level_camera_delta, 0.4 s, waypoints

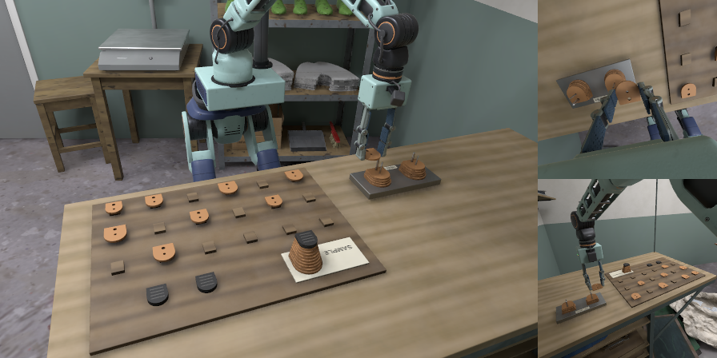R 267 473 842, -1 100 0, -94 -1 -33, 48. Base. Camera 1407, 1 56 83, 100 -2 0

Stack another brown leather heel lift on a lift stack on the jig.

R532510503499499499492 B500500500
